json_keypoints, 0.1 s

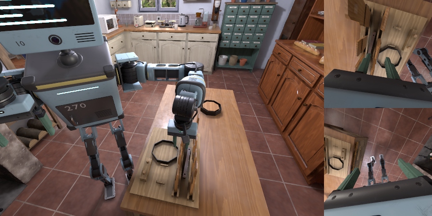R 417 -113 1185, 0 0 -100, 0 -100 0, 110. L 460 370 984, -1 0 -100, -54 -84 0, 40. Base. Camera 836 159 1510, -75 26 -61, 34 94 -2
{"right": {"points": [417.0, -113.3, 1304.7, 417.2, -48.2, 1184.8, 417.0, -178.2, 1184.7]}, "left": {"points": [461.1, 369.8, 1104.1, 444.0, 344.9, 984.1, 476.3, 395.7, 984.1]}, "base": [0.0, 0.0, 0.000]}

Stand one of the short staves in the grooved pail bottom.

{"left": {"points": [461.4, 369.4, 1098.7, 444.4, 344.5, 978.7, 476.6, 395.3, 978.6]}, "base": [0.0, 0.1, 0.000]}
